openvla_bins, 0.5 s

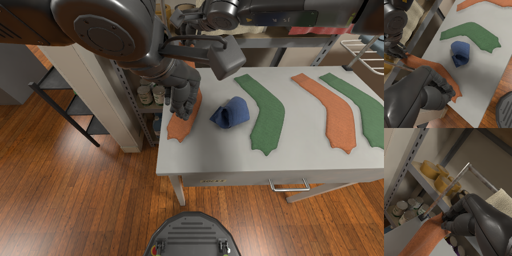R -17 -281 504, -16 28 95, -42 -89 19, 0, tips 16 42 126, 22 54 127, 7 51 127, -12 47 122, -27 49 110. L -21 -30 329, -9 69 72, -47 61 -64, 0, tips 13 -48 122, 23 -48 125, 3 -51 126, -13 -51 122, -28 -53 109. Base. Head 0 46. Camera 1252, 0 -57 -82

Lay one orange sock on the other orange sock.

128 128 128 128 128 128 0 128 128 128 128 128 128 128 128 128 128 128 128 128 128 128 124 123 145 132 127 122 126 126 154 128 130 104 130 127 107 130 128 105 128 128 108 129 128 128 128 128 128
